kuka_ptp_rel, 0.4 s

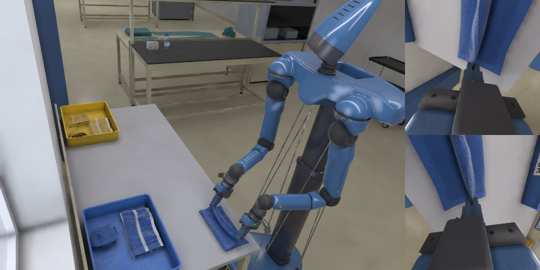R joints -26 -13 106 -12 -67 -64, 432 -95 880, 47 1 -88, 88 3 47, 4. L joints -18 -17 109 -10 -65 -68, 420 142 879, 47 1 -88, -88 -3 -47, 4. Torso joints 797. Base. Camera 1112 850 2045, -43 -73 -54, -89 44 11

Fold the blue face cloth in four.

R: PTP_REL {A1 -3.38, A2 -4.83, A3 -1.81, A4 -3.77, A5 8.55, A6 6.00}
R: GRIP(2.5)
L: PTP_REL {A1 -3.52, A2 -4.36, A3 -2.55, A4 -4.31, A5 8.72, A6 6.40}
L: GRIP(3.3)
